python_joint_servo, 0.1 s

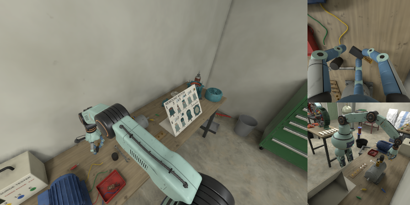R joints -8 67 55 9 61 38, 625 121 78, -13 12 -98, 81 -56 -18, 37, tips 0 -43 147, 16 9 149, -15 9 148. Torso joints 322. Base. Camera 31 151 825, 57 -54 -62, -69 -73 0
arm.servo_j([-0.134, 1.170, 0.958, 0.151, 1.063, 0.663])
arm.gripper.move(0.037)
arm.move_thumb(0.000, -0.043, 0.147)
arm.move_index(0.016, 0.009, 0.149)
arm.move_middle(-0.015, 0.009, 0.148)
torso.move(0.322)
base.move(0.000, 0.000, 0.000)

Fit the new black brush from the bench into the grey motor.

arm.servo_j([-0.115, 1.088, 1.023, 0.104, 1.047, 0.316])
arm.gripper.move(0.022)
arm.move_index(0.003, 0.008, 0.144)
arm.move_middle(-0.003, 0.008, 0.144)
